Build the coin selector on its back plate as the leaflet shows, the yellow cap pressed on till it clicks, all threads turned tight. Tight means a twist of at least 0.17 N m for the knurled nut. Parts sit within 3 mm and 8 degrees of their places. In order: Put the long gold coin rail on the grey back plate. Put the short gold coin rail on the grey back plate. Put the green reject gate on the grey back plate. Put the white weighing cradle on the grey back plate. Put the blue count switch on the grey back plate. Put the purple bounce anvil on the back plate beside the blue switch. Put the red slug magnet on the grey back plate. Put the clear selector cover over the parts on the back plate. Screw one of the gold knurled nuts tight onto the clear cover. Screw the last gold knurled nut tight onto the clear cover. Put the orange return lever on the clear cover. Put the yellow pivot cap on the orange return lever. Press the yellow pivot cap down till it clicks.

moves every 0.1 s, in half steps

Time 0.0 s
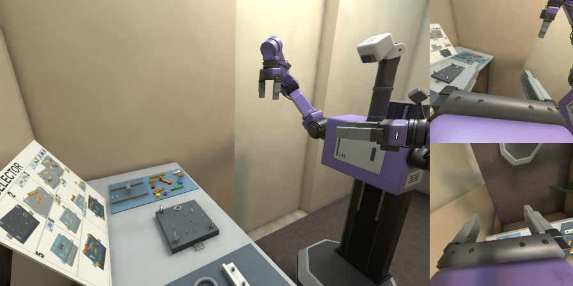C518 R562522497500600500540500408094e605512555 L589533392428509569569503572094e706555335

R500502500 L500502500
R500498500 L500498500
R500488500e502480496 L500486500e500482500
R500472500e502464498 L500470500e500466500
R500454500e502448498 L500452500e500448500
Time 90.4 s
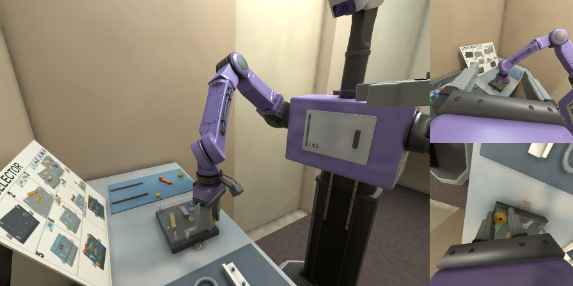C518 R496596373500600500450500414031e515492437 L556504332411509544545503589094e685526312

R500500502500468500500
R500502500500438500500
R500502500500404500500e469522529
R500502500500384500500
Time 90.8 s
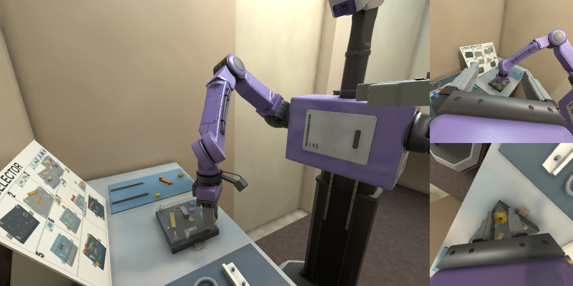C518 R496596373500600500477500403031e513493439 L556504332411509544545503589094e685526312

R500502500500370498500
R500502500500368498500e461538533
R500502500500366500500
R498502500500366500500
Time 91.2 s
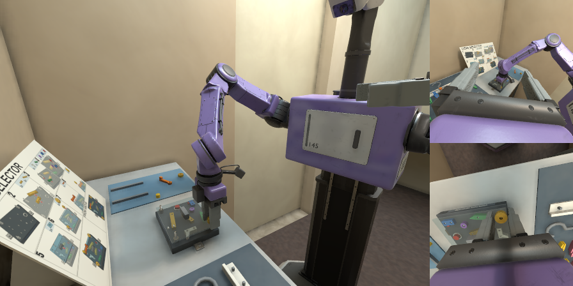C518 R496596373500600500559500419031e506500445 L556504332411509544545503589094e685526312

R500502500500366500500e471538529
R500502500500366500500
R500502500500366500500
R500502500500366498500e477540523
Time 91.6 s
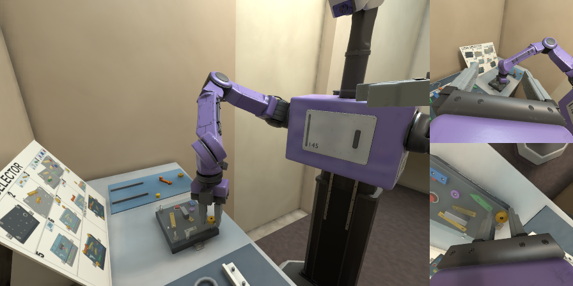C518 R496596373500600500599500485031e501506449 L556504332411509544545503589094e685526312

R500502500500366498500
R500502500500366498500
R500502500498366500500e485536516
R500502500498366500500
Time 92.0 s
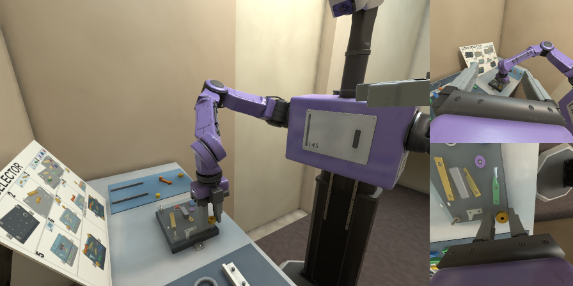C518 R495596373500600500581500559031e498513452 L556504332411509544545503590094e685526312

R500502500498366500500e487538516
R500502500500366500500
R500502500500366500500
R500502500500366500500e490534512
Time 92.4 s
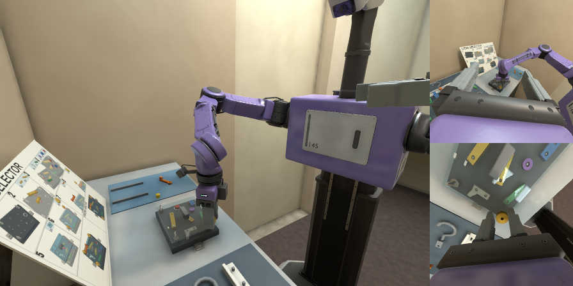C518 R495596373500600500515500599031e496519454 L556504332411509544545503589094e685526312

R500502500500366500500
R500502500500366500500
R500502500498366500500e494530508
R500502500498368500500
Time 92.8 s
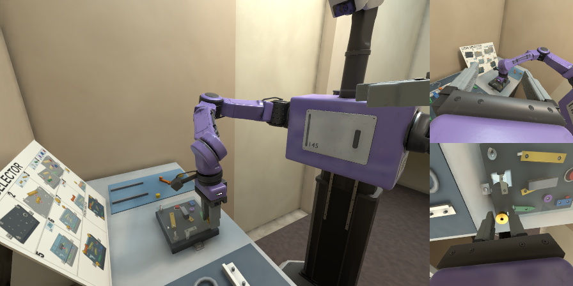C518 R495596373500600500441500581031e495525455 L556504332411509544544503590094e685526312

R500502500500380500500
R500502500500398500500e496524506
R500502500500432500500
hold
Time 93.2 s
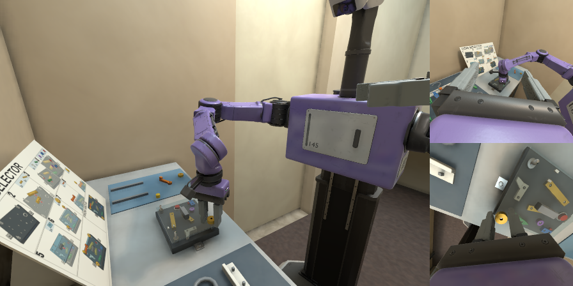C518 R495596373500600500407500537031e494529456 L556504332411509544544503590094e685525312

hold
hold
hold
R500500500500500500469
hold
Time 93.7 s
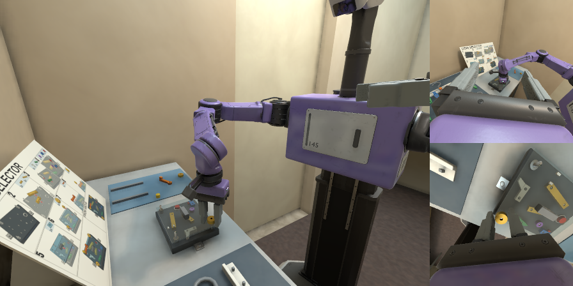C518 R496596373500600500406500535024e494530456 L556504332411509544544503590094e685525312

hold
hold
R500502500500516500500
R500502500500546500500
R500502500500580500500
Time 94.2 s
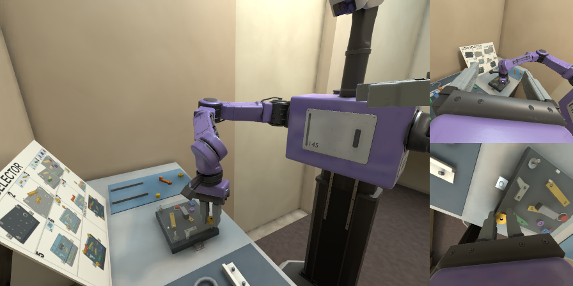C518 R496596373500600500410500543024e494529456 L556504332411509544545503589094e685525312

R500502500500608500500e504474496
R500502500500624500500
R500502500500632500500
R500502500500634500500e506468494
